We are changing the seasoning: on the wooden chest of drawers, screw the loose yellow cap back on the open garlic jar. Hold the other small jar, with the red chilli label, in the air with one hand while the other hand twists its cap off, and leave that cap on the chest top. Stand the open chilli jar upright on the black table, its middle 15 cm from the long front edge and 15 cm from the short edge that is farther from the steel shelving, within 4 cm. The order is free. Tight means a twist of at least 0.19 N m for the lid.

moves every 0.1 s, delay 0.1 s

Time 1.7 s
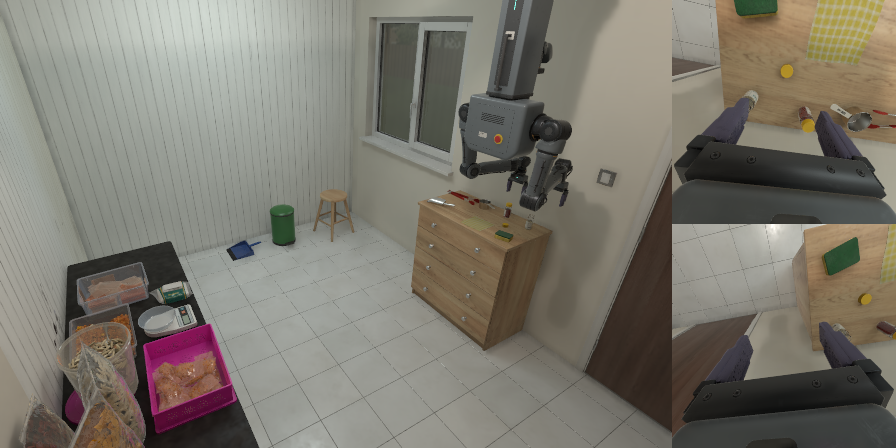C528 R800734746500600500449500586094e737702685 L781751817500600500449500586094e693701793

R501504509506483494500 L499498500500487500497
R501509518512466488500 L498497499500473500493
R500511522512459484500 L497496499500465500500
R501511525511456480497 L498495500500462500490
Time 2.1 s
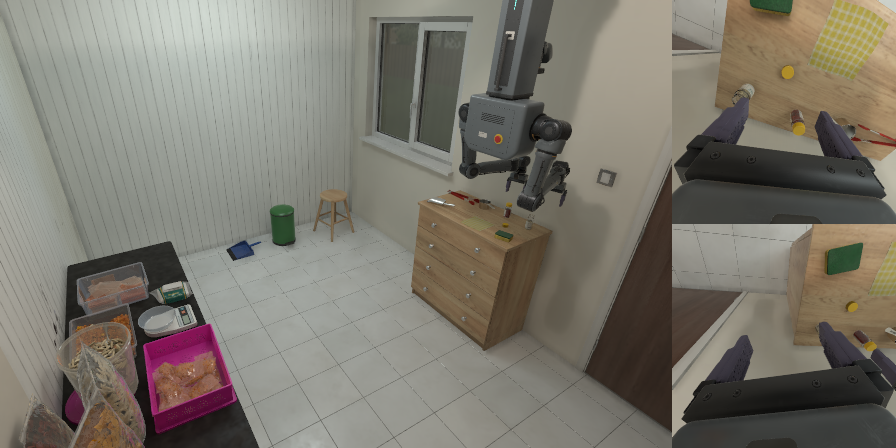C528 R800737752512598516418501557094e732702681 L780750817500600500422500563088e693701794

R502510525509455476500 L499495499500461500500
R501509525507456474496e545494440 L498496499500461500496
R500509523505458473500e560486440 L498496499500462500500
R499509522503461472496e564480453 L498495500500464500497
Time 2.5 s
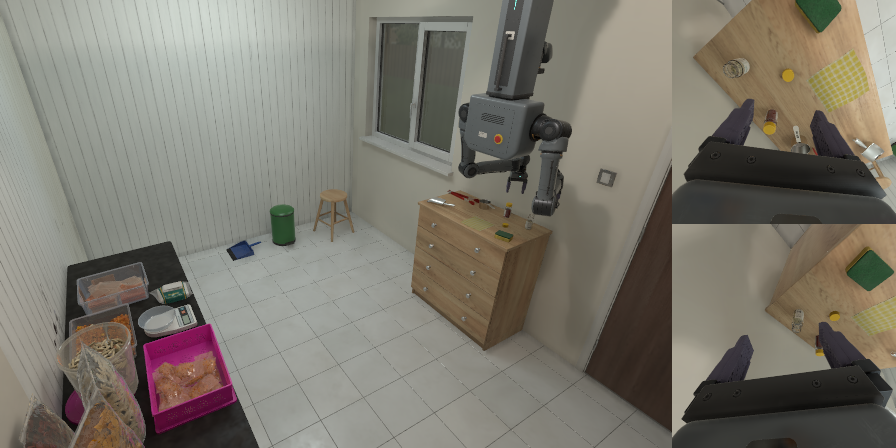C528 R801741763529587540406533496090e749698659 L779748817500600500400500508080e692701797

R499510521500463469500e562479470 L498495500500464500500
R501510520498464467500e551482487 L498496500500463500496
R501509519496466464500e536489500 L498496499500462500500
R500509520494467462500e525495509 L498496499500461500497
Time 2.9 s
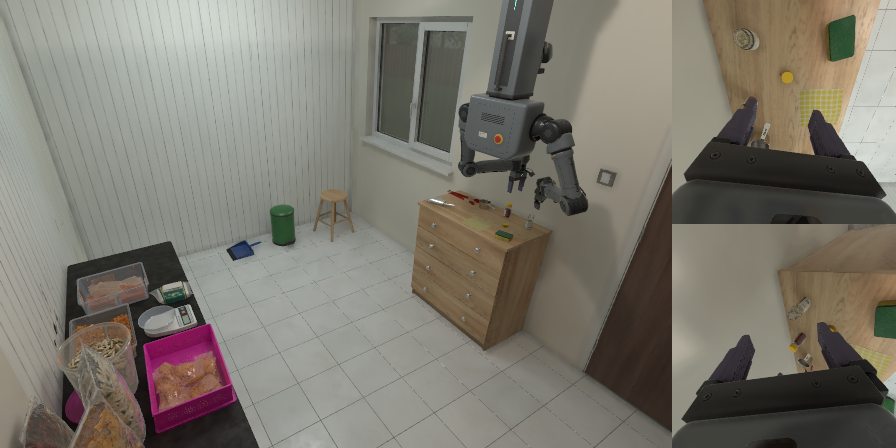C528 R801745773542570558449571452089e771691652 L778746816500600500412500452073e692701802

R500509520492469460500e517499515 L497496500500461500500
R501508521491471458497 L498496500500461500497
R499508520489474457500 L498496499500461500500
R499507520487477456500 L498496499500461500497
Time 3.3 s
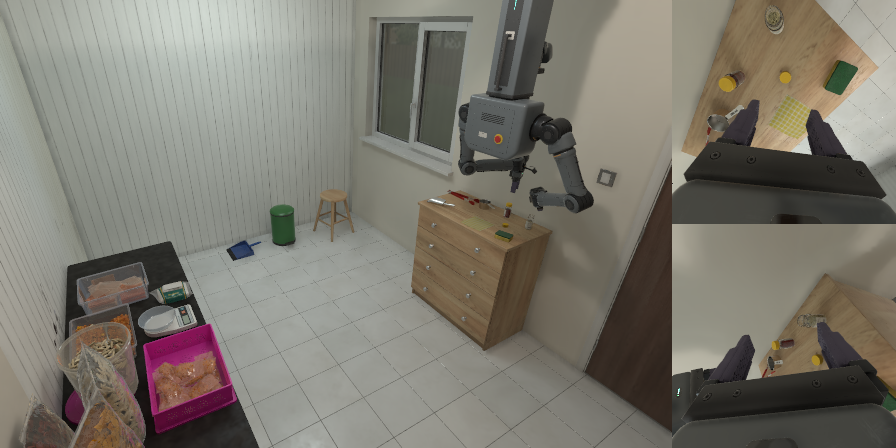C528 R801749782551549571524571434089e777692661 L777744816501600500456501410067e693699807

R499507520486479455496 L497496500500461501500
R499508520485481454500 L498496500500462500500
R499507517485485458500 L498497500500467500500
R498506514487489465500 L498497499499473500500
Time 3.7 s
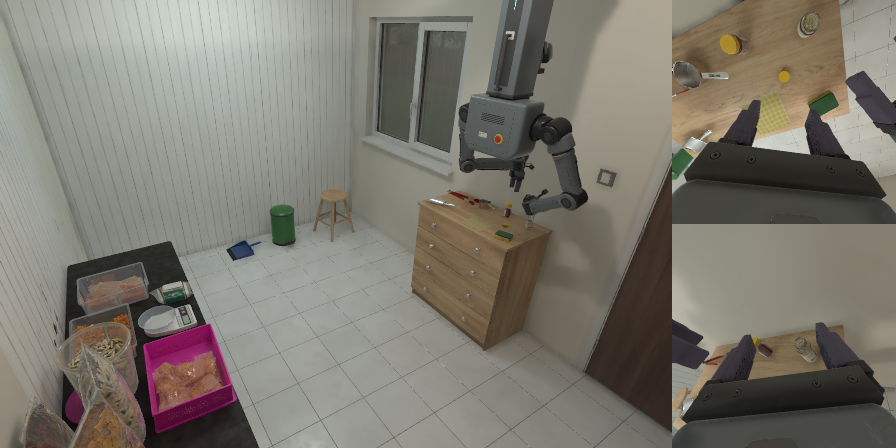C528 R800752790555528578576520439085e777694674 L776743816500600501512500401064e695698813

R500503509492494478500 L499498499499483500500
R500501503497498492500 L500499500500493500497
L501500500500499500497
R500501500500500500500 L501500500500501500497
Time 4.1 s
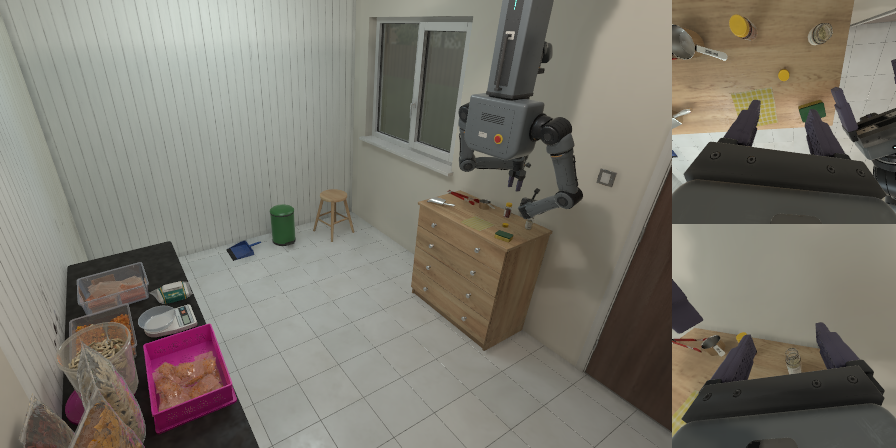C528 R800753793556523580582500442085e777695678 L776742816500600500528500404064e695697814

L500500500500501500497
L500500500500500500497
hold
hold
hold
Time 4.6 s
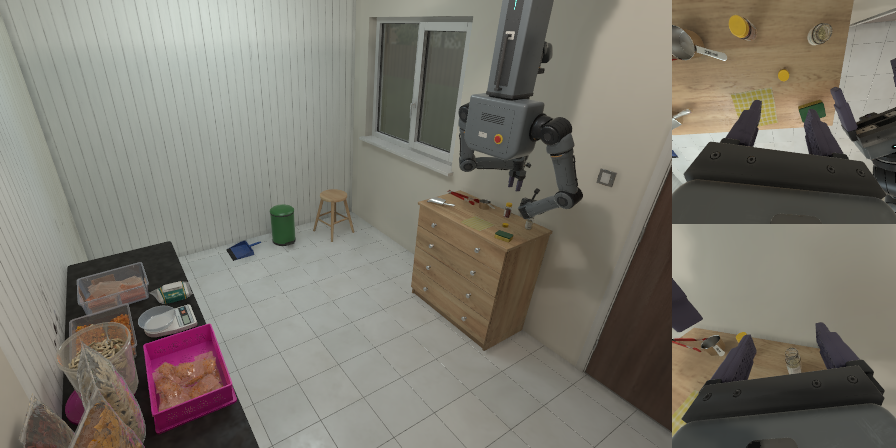C528 R800753793556522580582500442085e777695679 L776742816500600500527500404061e695697814

L500501500
R500504500e501504500 L500504500e500504501
R500511500e501511500 L500511500e500511501
R500517500e501517500 L499517500e500517501
R500521500e499520501 L499522500e500520499
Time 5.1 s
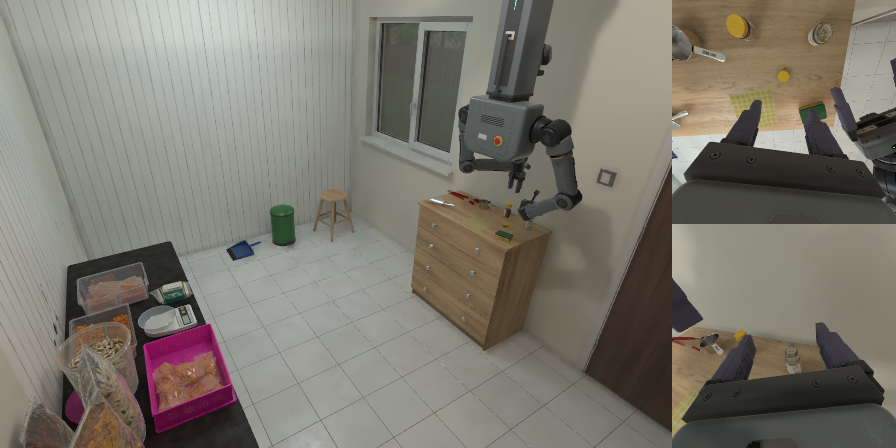C528 R800758793556523580582500442085e777700679 L776747816500600500527500404061e695702814

R500524500e498521502 L500525500e500521496
R499524500e498521502 L500524500e500521496
R500522499e499520501 L500521500e500520499
R500518500e501519499 L500518500e500519501
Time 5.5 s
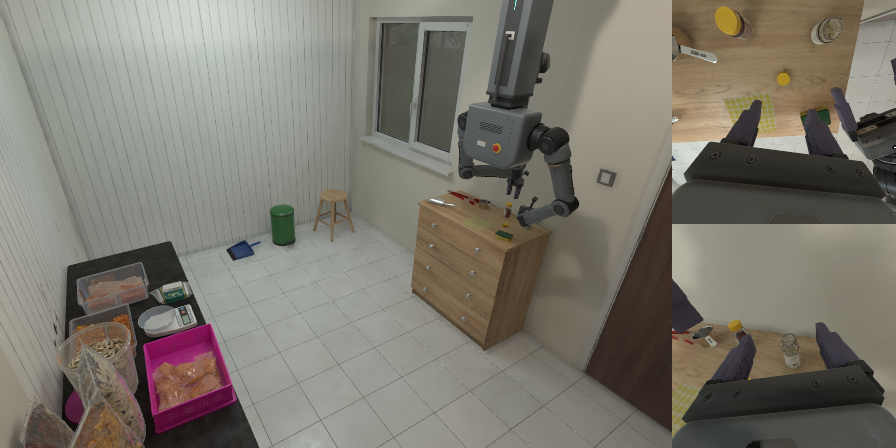C528 R800769793556522580582500442085e776709680 L776758816500600500527500404061e695711813

R500518500e501519499 L500518500e500519501
R500519500e500520500 L500519500e500520500
R500521500e499520500 L500520500e500520499
R500520500e500520500 L500519500e500520500
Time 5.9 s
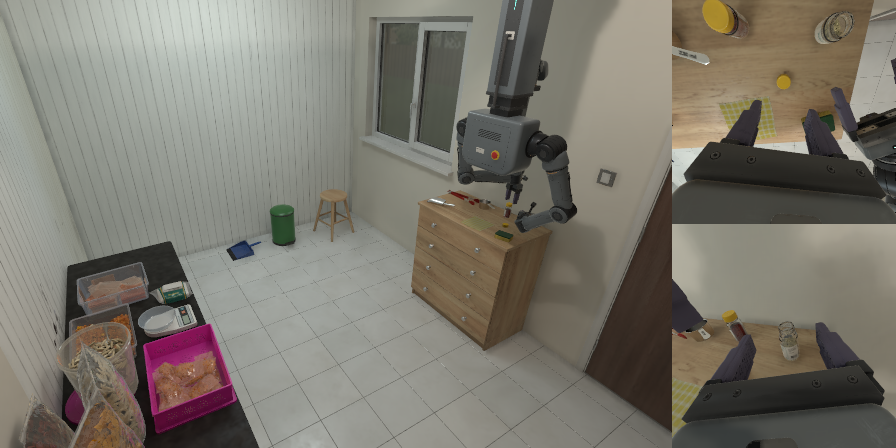C528 R800777793556522580582500442085e776718680 L776766816500600500527500404061e695720813

R500519500e501520500 L500519500e500520501
R500519500e501520500 L500520500e500520501
R500520500e500520500 L500520500e500520500
R500518500e501519499 L500517500e500519502
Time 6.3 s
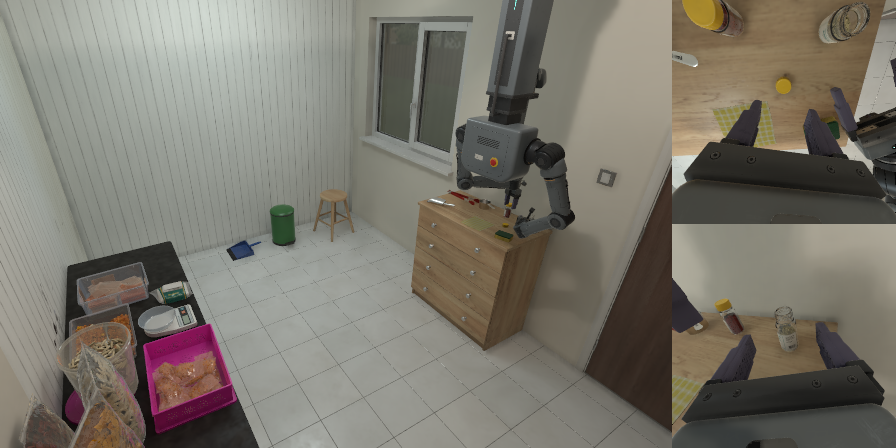C528 R800786793556522580582500442085e776727680 L776775816500600500527500404061e695729813

R500512500e503518497 L500512500e500517506
R500505500e503510497 Le500509505
L500501500
hold
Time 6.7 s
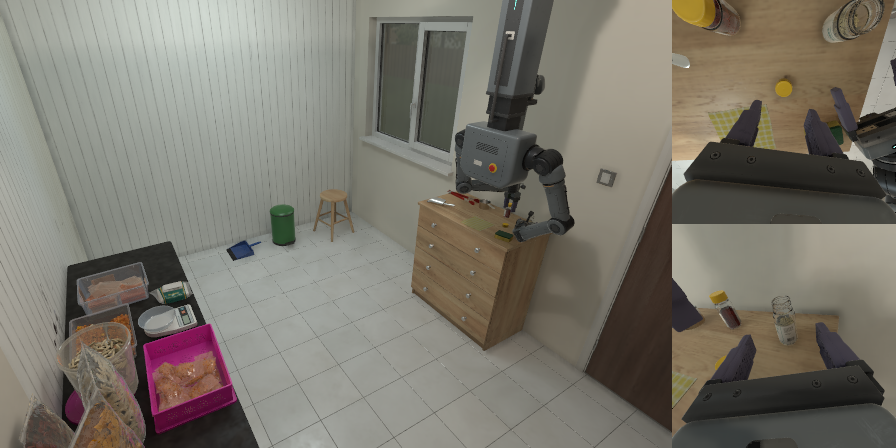C528 R800789793556522580582500443085e777731679 L776778816500600500527500404061e695733815

hold
L500501500
R501501501500500500494
R505505506 L501511500
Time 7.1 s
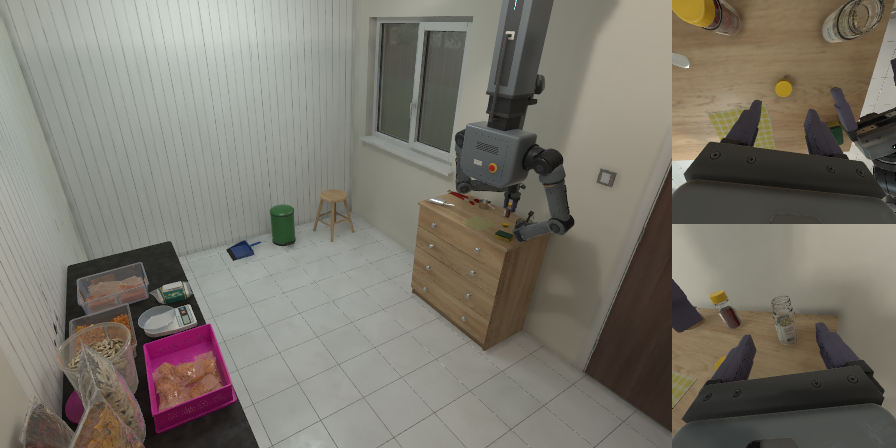C528 R800790793556523580582500442085e777731679 L776778816500600500527500404061e695733814

R511511513500500500491 L501525501
R516514520 L501537501
R520513526 L501543501
R519510526 L500542500
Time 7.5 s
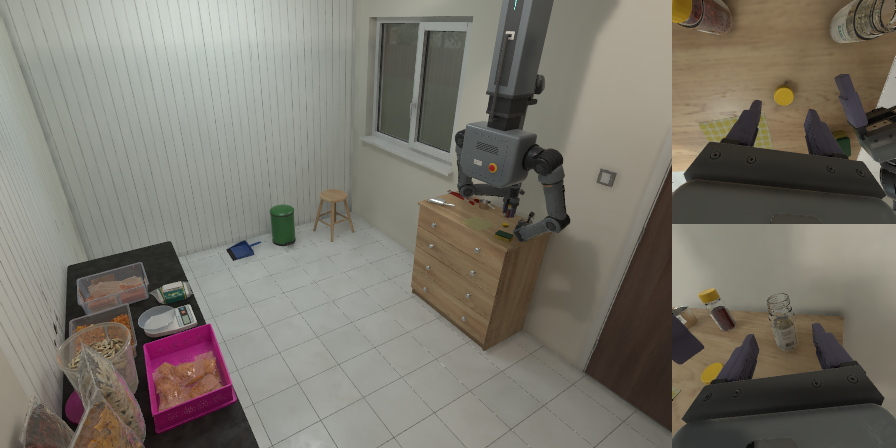C528 R806795802556522580582500442076e775732689 L776793816500600499527499404061e698736798

R517507523 L499537499
R513504518 L499530499
R509503514 L500522500
R506502508 L500512501
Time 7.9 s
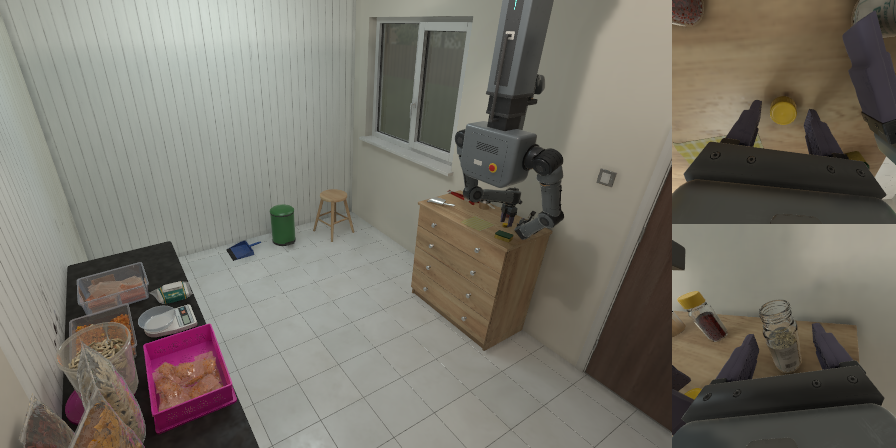C528 R813797810556522580582500442076e774731699 L776807816500600499527499404061e702735783

hold
R500500499 L500500500
R499500499500500500460 L500500499500500500460
R500500500500500500460 L500500500500500500460
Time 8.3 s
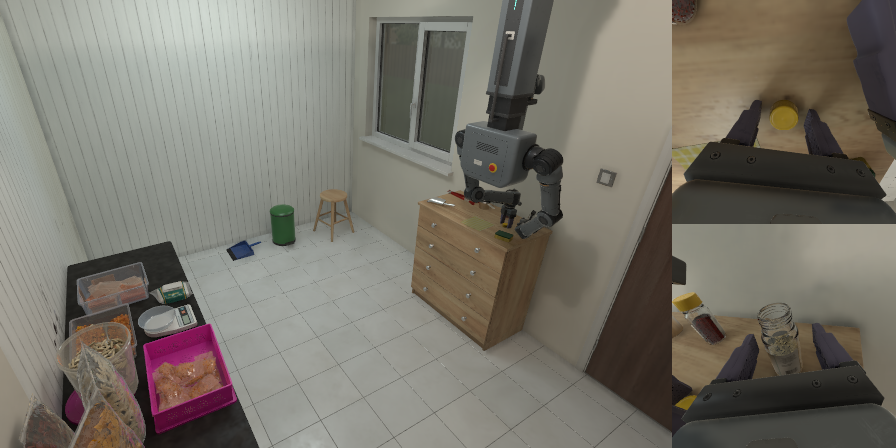C528 R813797811556522580582500442076e774731700 L776808816500600500527500404061e702735782

R500500500500500500460 L500500500500500500460
R500500500 L500500500500500500460
L500500500500500500460
R500500500500500500460 L500500500500500500490
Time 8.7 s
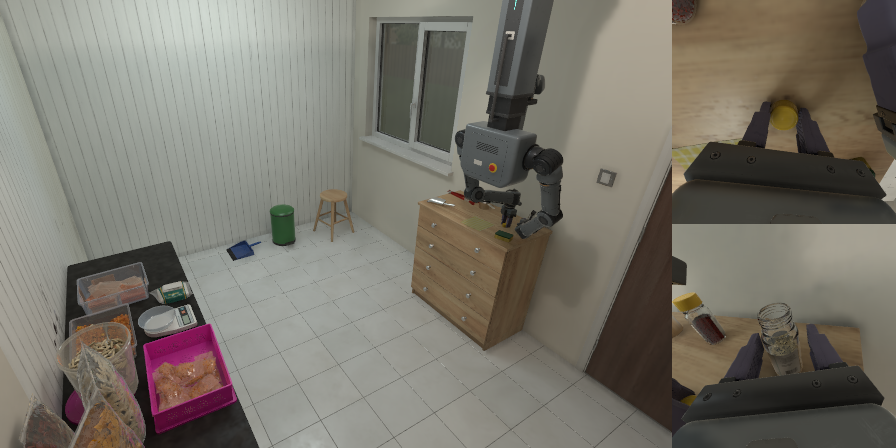C528 R813797811556522580582500442047e774731700 L776808816500600500527500404037e702735782

R500500500500500500460 L500500500500500500490
R500500500500500500490 L500500500500500500490
R500500500500500500490
R500500500500500500490
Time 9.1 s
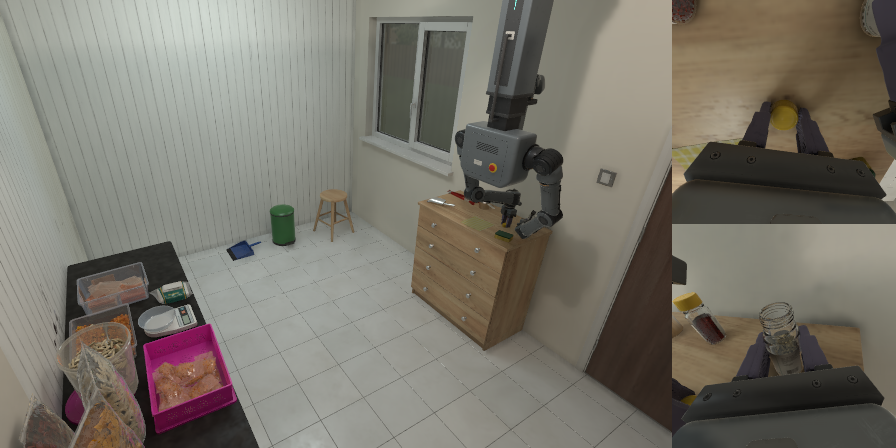C528 R813797811556522580582500442041e774731700 L776808816500600500527500404037e702735782

hold
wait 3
L500485501
L501468501
L501456501e488502551
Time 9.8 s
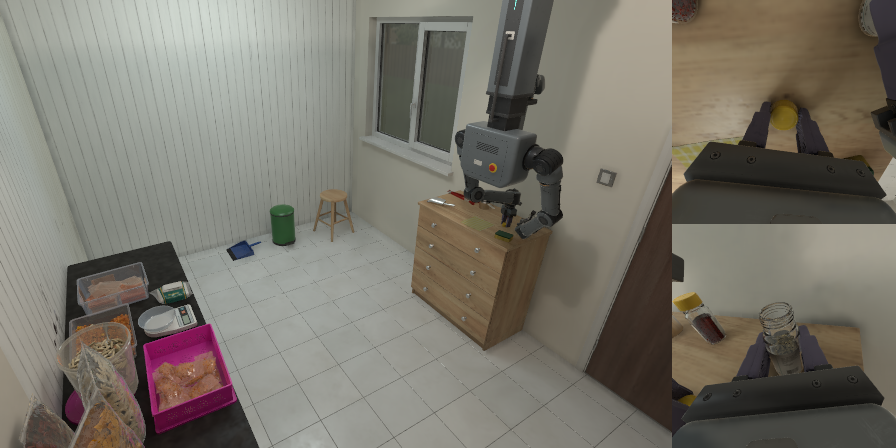C528 R813797811556522580582500443041e774731700 L776803816500600500527500404037e700736788

L502451500e487498561
L508452498500500500500e497493552
L518456493501500500500e512489538
L532468489502500499500
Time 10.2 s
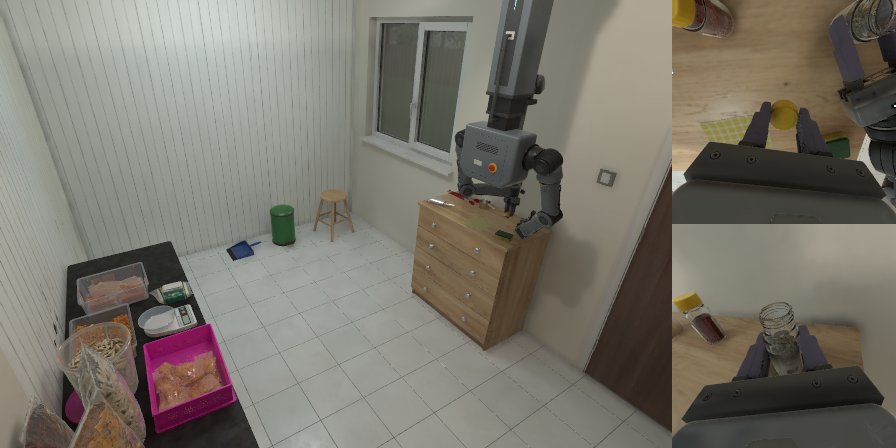C528 R813797811556522580582500442041e774731700 L779782816501600501527501404037e699734811

L544481487502500498500
L550490484503500497500
L549494485504500497500
L542498488503500497500
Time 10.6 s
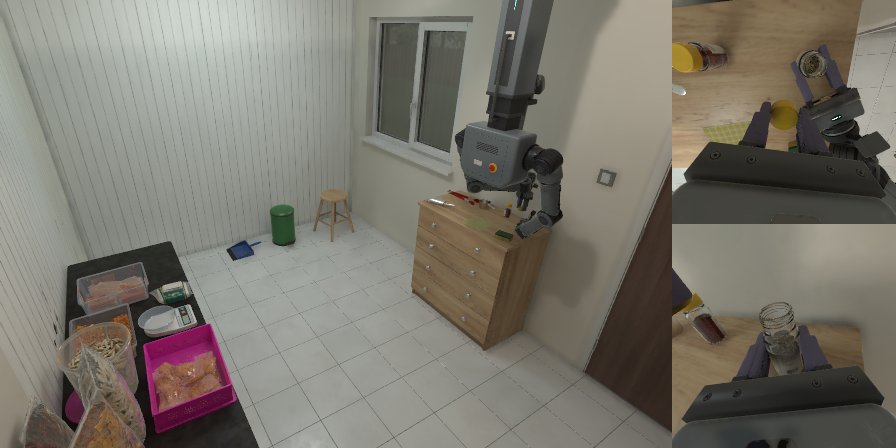C528 R813797811556522580582500442041e773731700 L798775810503600505527504404037e717728805

L533500491502500497500
L517501495
L505501498
L500501501501500500500
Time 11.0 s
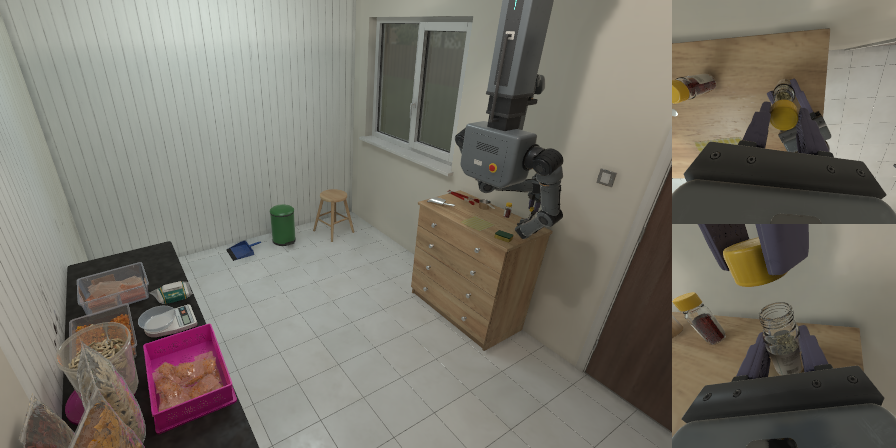C528 R813797811556522580582500442041e774731700 L810775806506600508528506404037e724725798

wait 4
R500500501 L500500501
hold
hold
hold
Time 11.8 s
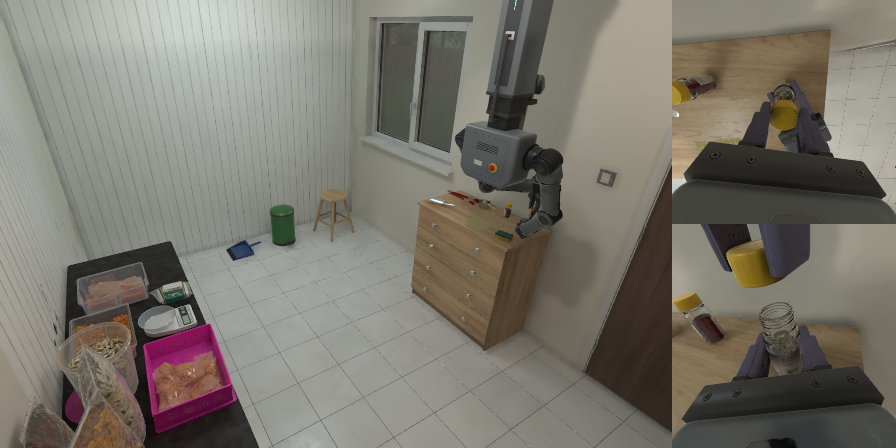C528 R813797811556522580582500442041e773731700 L810775807506599509528507404037e724725799

L500507501
L500513502
L500514501
L500512501
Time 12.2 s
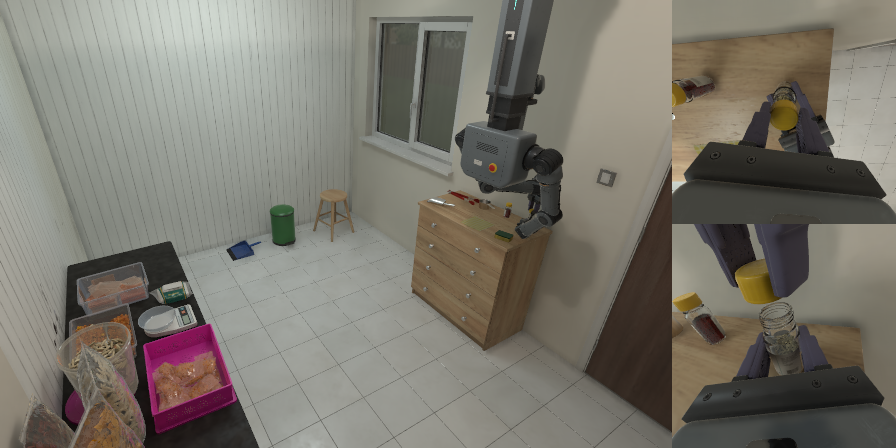C528 R813797811556522580582500443041e773731700 L810779807506599508527507404037e724726795

L500510501
L500508500500502500500
L500506500501512501500
L500504501502522501500
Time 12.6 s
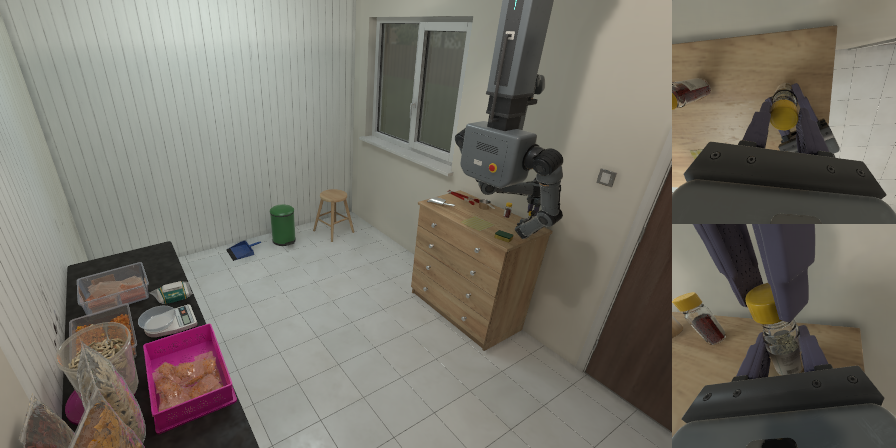C528 R813797811556522580582500443041e773731700 L810783807506599509520507402037e724726793

L501503502502526502500
L501503503501527503500
L501503503501527503500
L501504503501526503500
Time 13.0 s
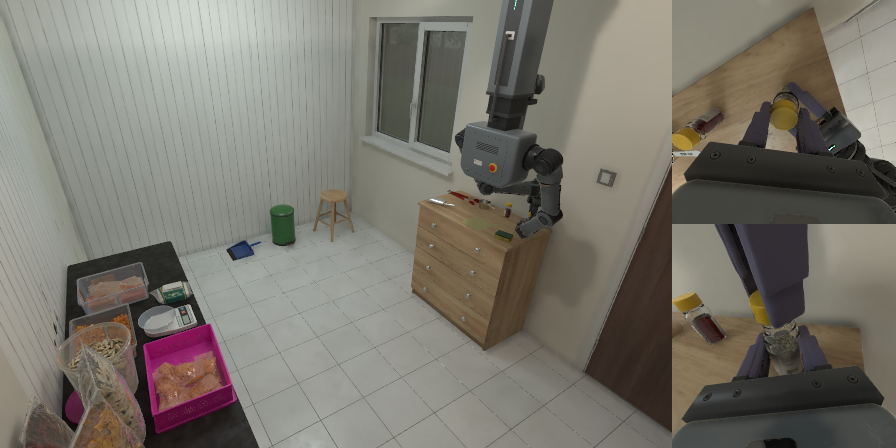C528 R813797811556522580582500443041e773731700 L811784808506599508479509403037e722727794

R500500500 L500503503499527504500
L500504503498527504500
L500505502497527504500
L499506500496525504500
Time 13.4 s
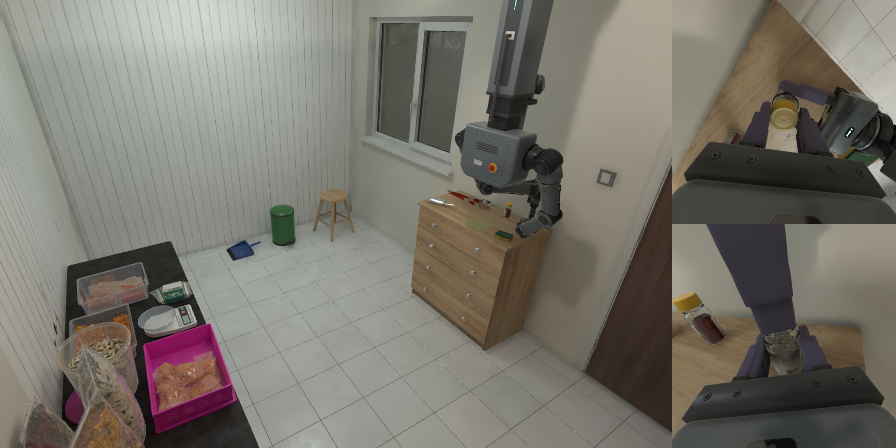C528 R813797811556523580582500443041e774731700 L811786808502600503441503420037e722727794

L499504500497515502500
L499504501500505500500
hold
hold
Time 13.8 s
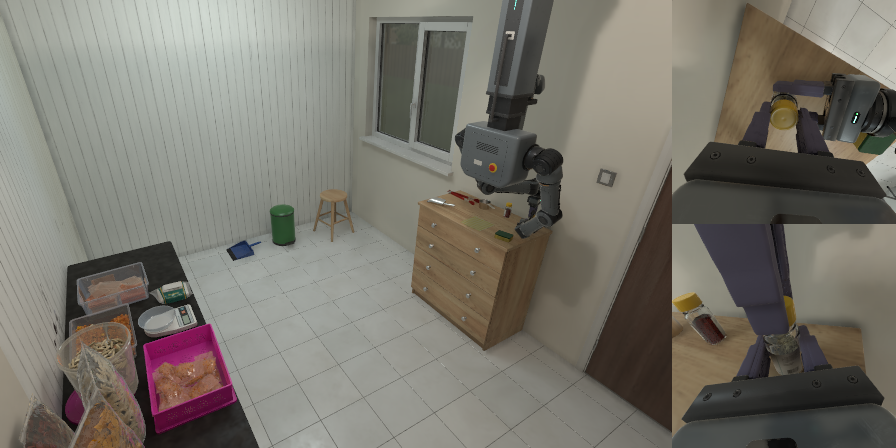C528 R813797811556523580582500443041e773731701 L811786808500600500430500428037e723727794

hold
L500504501500521500500
L500504501500543500500
L500504501500550500500
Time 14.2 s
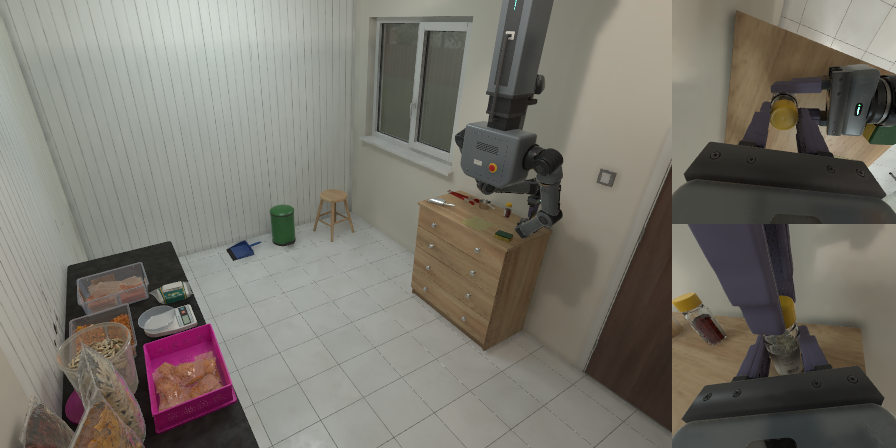C528 R813797811556523580582500442041e774731700 L811786808500600500411500454037e722727794

L500503501500550500500
L501503501500551499500
L501503501500551499500
L501503501501550500500
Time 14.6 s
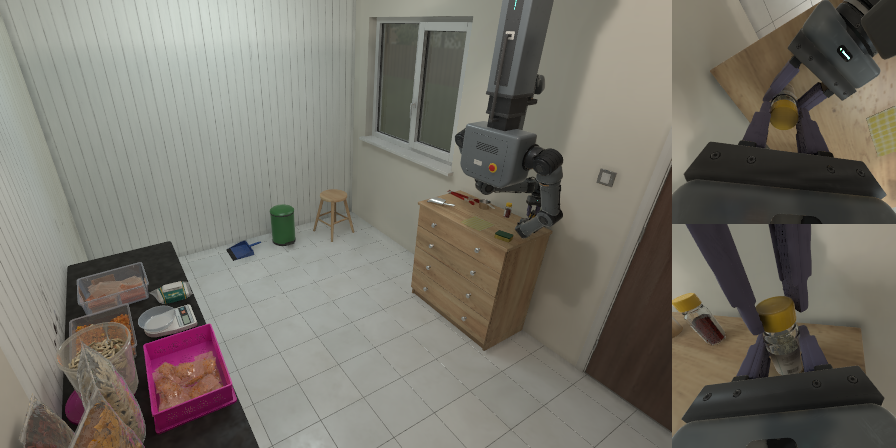C528 R813797811556523579582500442041e774731700 L811786808500600499405500530037e722727795

L502503501501550499500
L502503501500551499500
L501503501500551500500
L501503500501550499500
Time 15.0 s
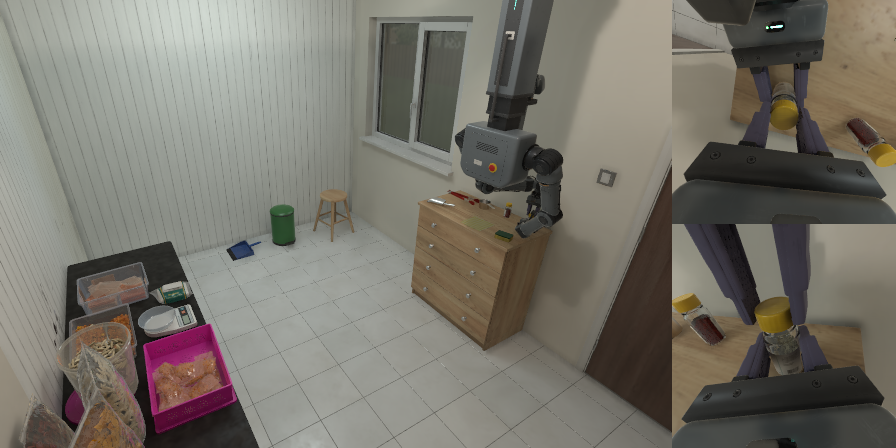C528 R813797811556523579582501442041e774731700 L811786808499600499453500588037e723727797

L501503500501550499500
L501503500500550500500e510492511
L502503500500551500500
L501502499501551499500
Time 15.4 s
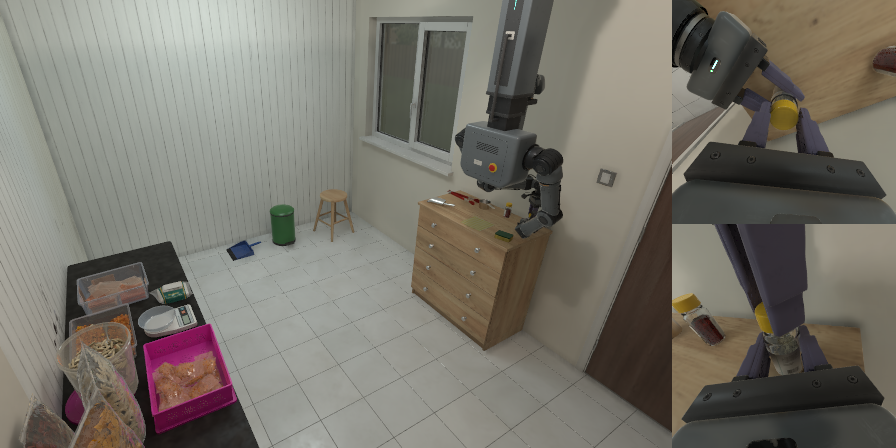C528 R814797811556523579582501442041e774731700 L811786808499600499528501596037e726724801

L501502499501550499500
L501502499500550499500
L500502499500551500500
L500502499501551500500
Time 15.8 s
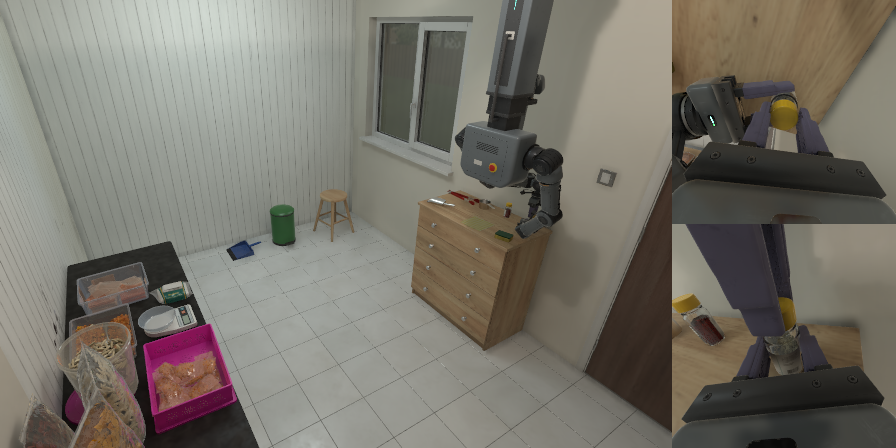C528 R814797811556522579582500442041e773731700 L811786808500600500587500549037e731720806

L500502499500551499500
L500502499500551499500
L499502499501551500500
L499502499501550500500
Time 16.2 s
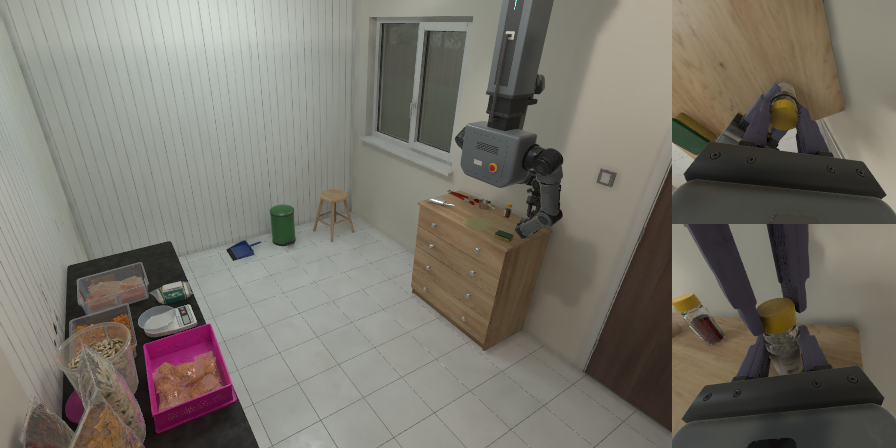C528 R814797811556522580582500442041e773731700 L811786808500600500596500473037e735714813

L499502500500546500500
L499501500500529500500
L498501500500511500500
hold
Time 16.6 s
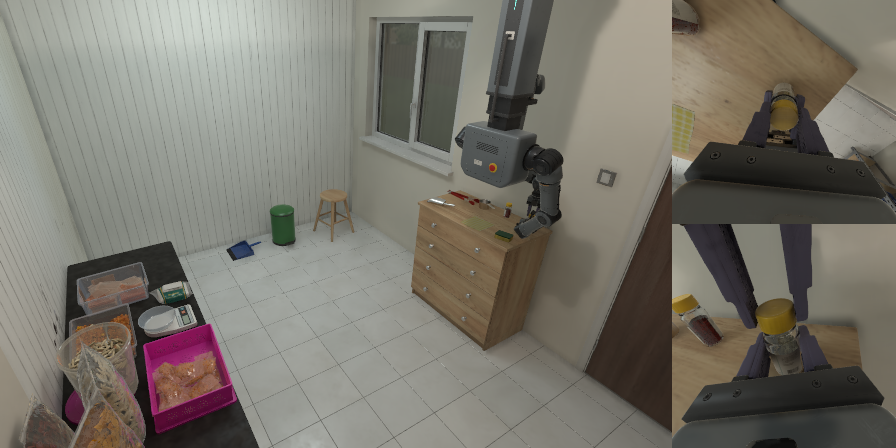C528 R813797811559522578580500440041e772732701 L811787808500600500577500437037e737711816

hold
R499500501500496500537 L500502500500504500525
hold
hold
hold
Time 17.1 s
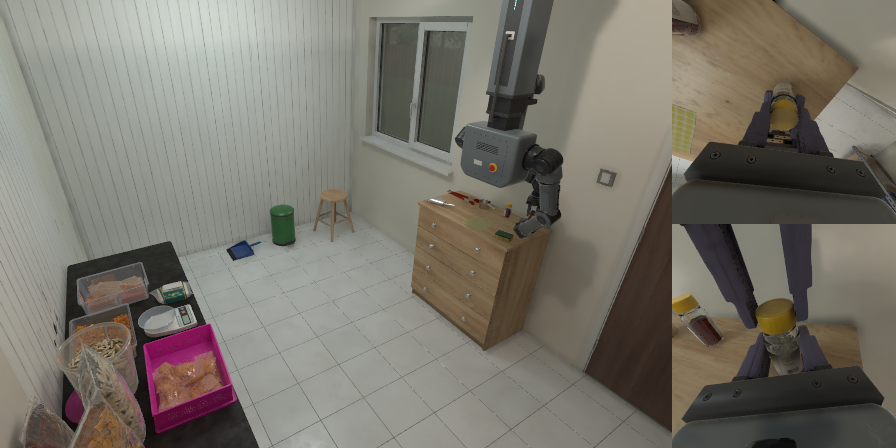C528 R813797811559523578580500440042e772731701 L811787808500600499577500437037e737710816

hold
hold
hold
hold
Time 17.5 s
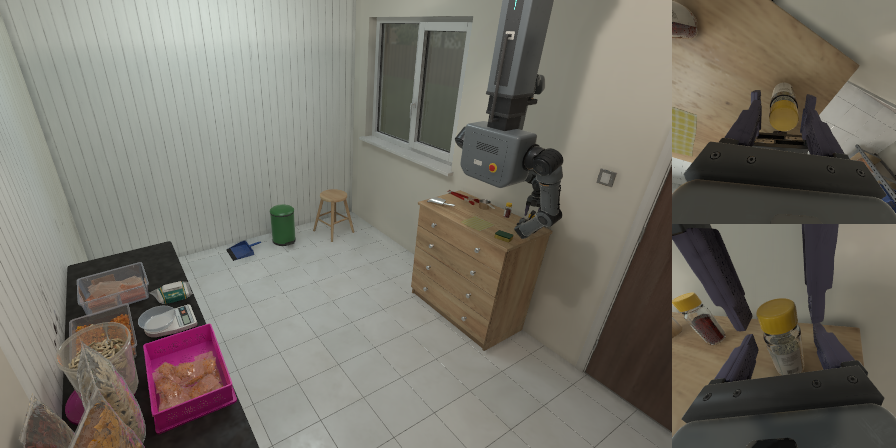C528 R813797811556523579582500442078e773731700 L811787808500600500575500434062e737711817

R499500499 L500498500
R496499495 L500493500501499500500
R494498490 L501488501501497500500
R493498488 L503484499500496499500e500504490
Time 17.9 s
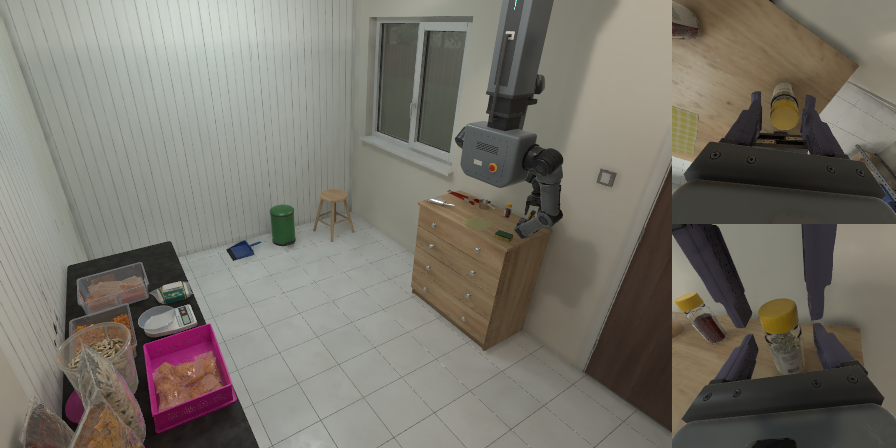C528 R812797810556523580582500442078e774732697 L811785808500600500576500435062e737710817

R491497486 L504483501499493500500e497513476
R487493477500501500500 L504483505500481501500e499513471
R486489469500502500506 L505484507500472501500e499509474
R492486470500502500500 L506487507500474500500e497508481
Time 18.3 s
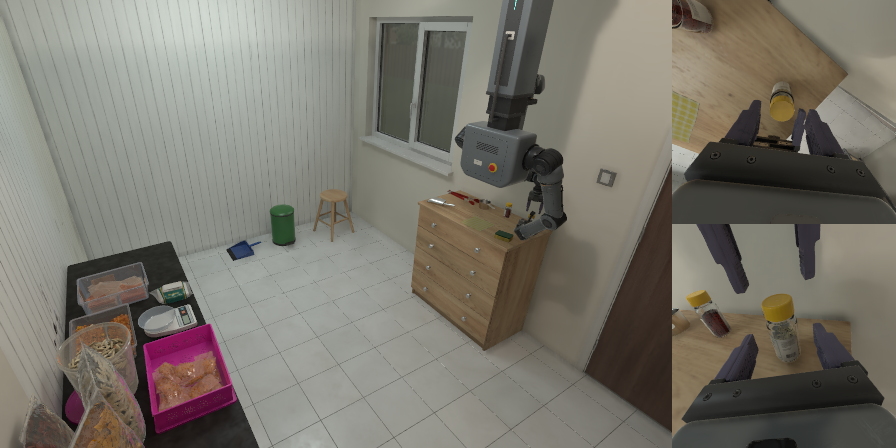C528 R807794801557523579581500442078e776732686 L813777810500600500588500453062e737715806

R498486478501502500500 L504492506501482500500e496507488
R499492489 L503496503501491500500e497504494
hold
hold
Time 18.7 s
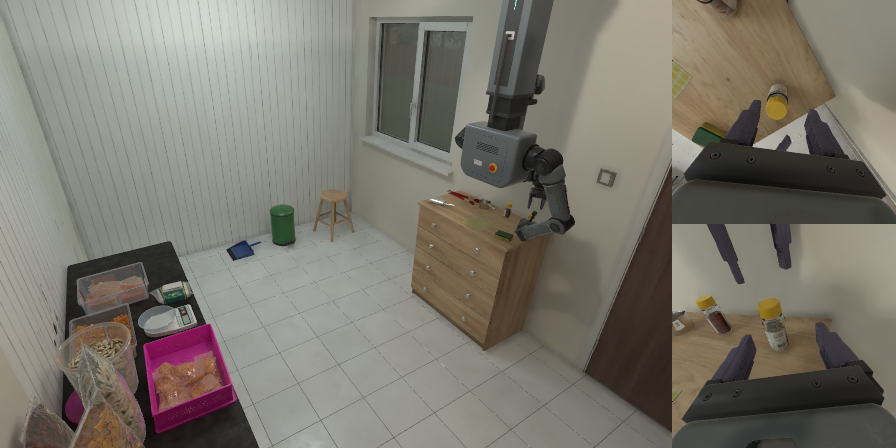C528 R806790793559522578580500440084e778731679 L814774811500600500597500474062e736717802

L500500501
hold
hold
hold
B499505500
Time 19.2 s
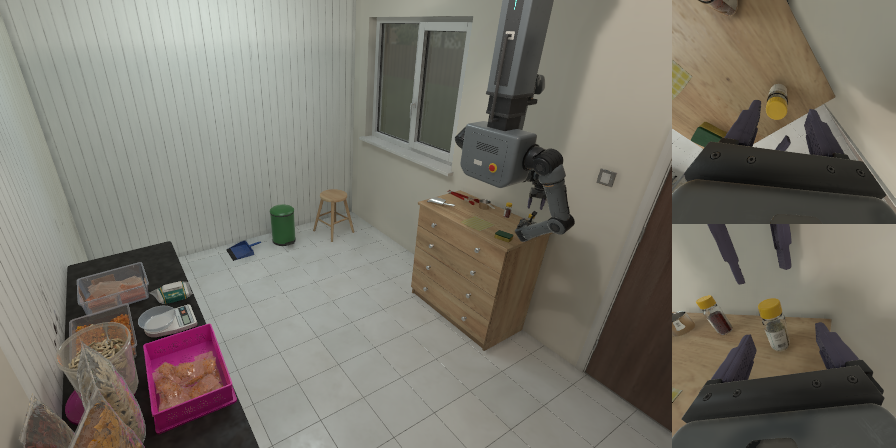C528 R806790793559522578580500440084e778731680 L814774812500600500596500474062e736717802

B497517500
B494531500
B491542499
B489551499
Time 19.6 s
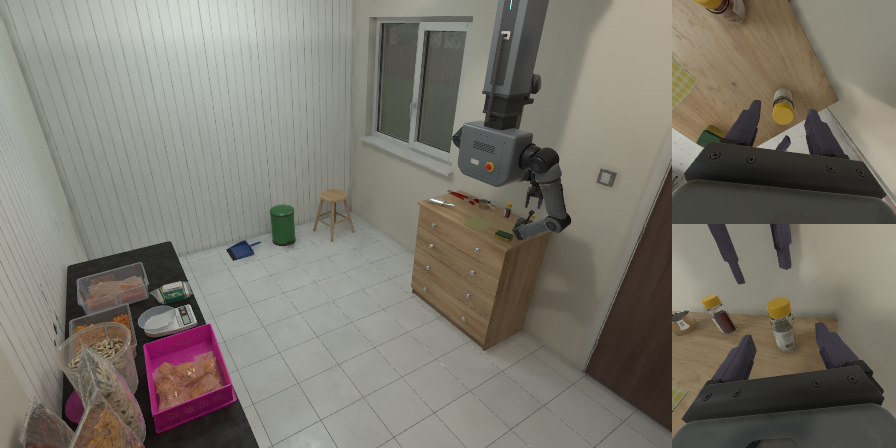C528 R799790800559522578580500440084e769731689 L808774818500600500596500474062e727717812

B488555499
B488556500
B489552500
B491544499
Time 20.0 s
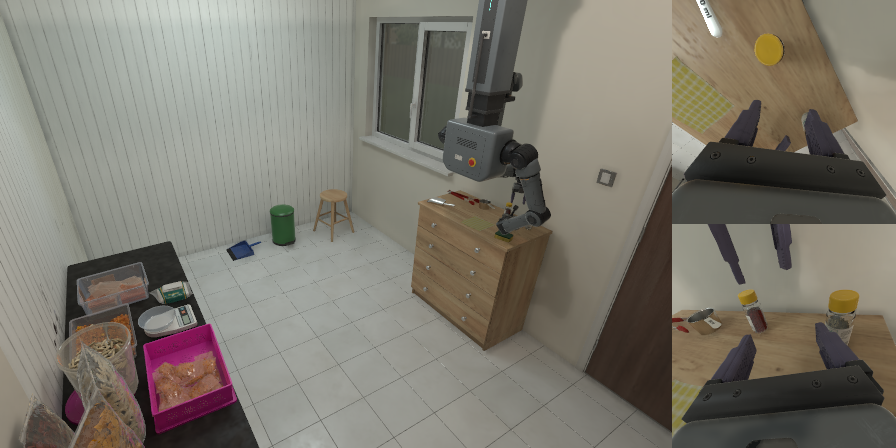C528 R782790818559522578580500440084e752731707 L791774837500600500596500473062e710717830

B493532499
B496519500
hold
hold
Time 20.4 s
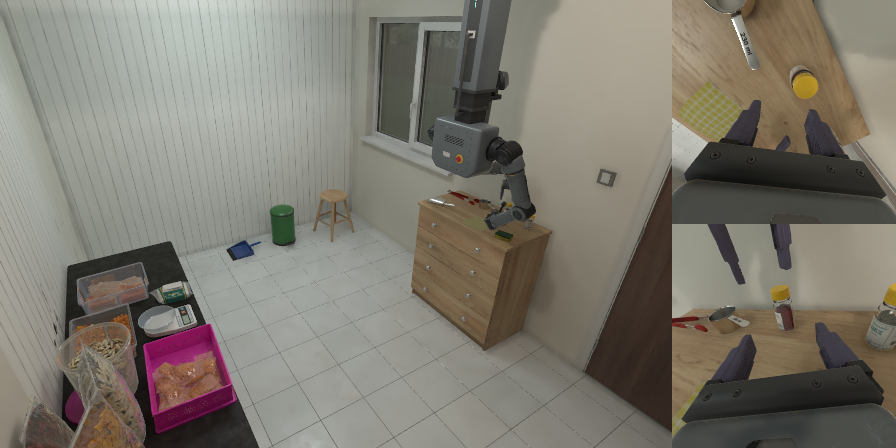C528 R773790828559522578580500439084e745731714 L782774847500600500596500473062e703717837

hold
R500500500
hold
hold
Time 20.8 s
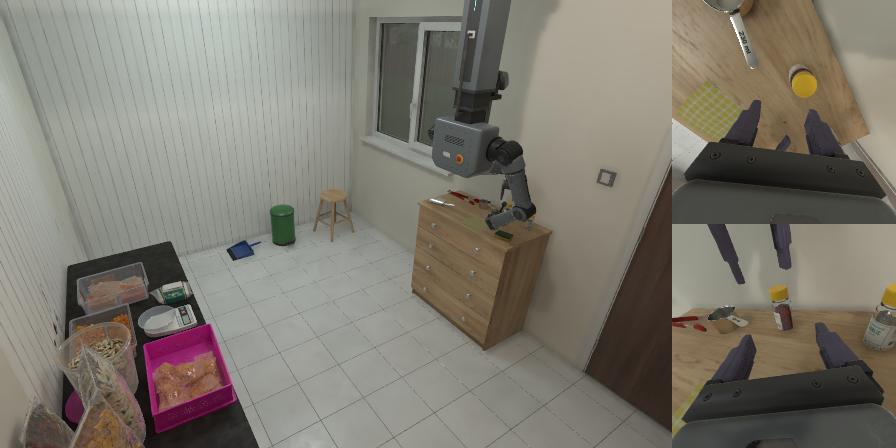C528 R774790827559522578580500440084e746731714 L783774846500600500596500473062e704717837

hold
R507503509500500500497 L505503503
R514507520500500500493 L511505507
R520508529 L516507511
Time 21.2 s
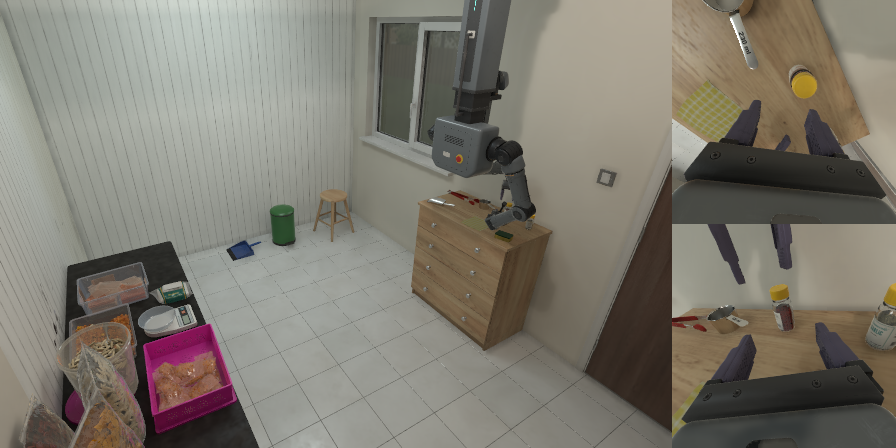C528 R776791830559522578580500440084e745731719 L784775846500600500596500473062e705714841

R523509532 L516510510
R524510533 L513513508
R524509532 L510514507
R521507529 L506514504
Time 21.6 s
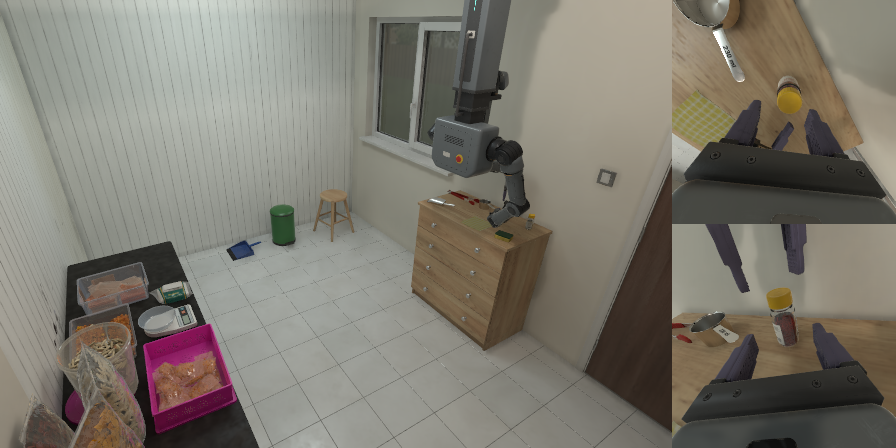C528 R786795844559522578580500440077e743730736 L791780851500600500596500473062e710708847

R518505523 L503513502
R513504517 L501511501
R511502513 L500509500
R506502507 L500506500
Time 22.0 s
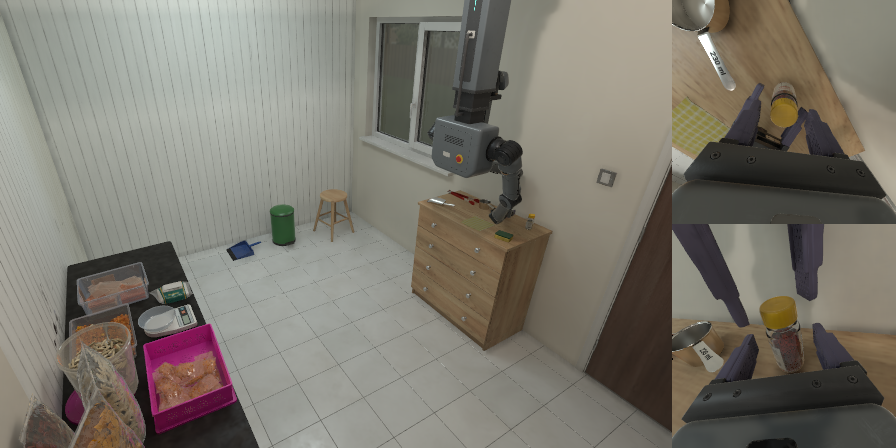C528 R793797854559522578580500440077e739727751 L792786852500600500596500473062e711706847

L500502500
R500500499
R500500500500500500460 L500499500500500500460
R500500500500500500460 L500500500500500500460
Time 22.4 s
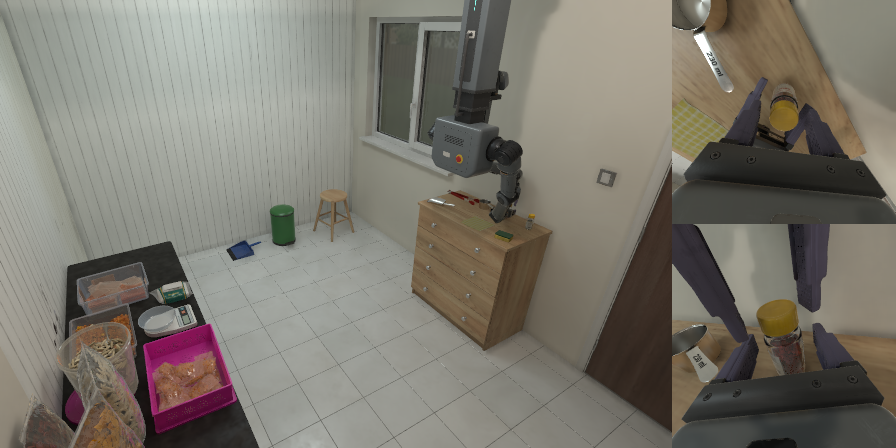C528 R794797855559522578580500440077e738727753 L792787852500600500596500473062e711706847

R499500500500500500460 L500500500500500500460
R500500499 L500500500500500500460
L500500500500500500460
R500500500500500500460 L500500500500500500490
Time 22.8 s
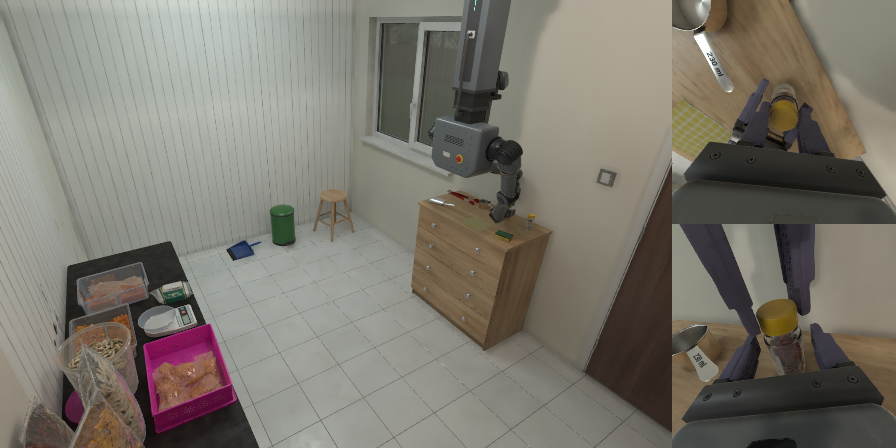C528 R794797855559522578580500440057e738727752 L792787852500600500596500473038e711706847

R500500501500500500460 L500500500500500500490
R499500501500500500490 L500500500500500500490
R499500501500500500490
R499500501500500500490
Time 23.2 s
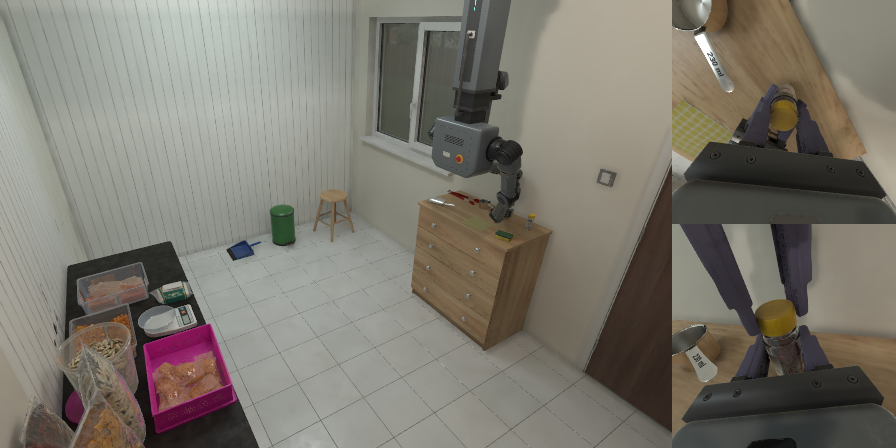C528 R794797855559522578580500439043e738727752 L792787852500600500596500473037e711706847

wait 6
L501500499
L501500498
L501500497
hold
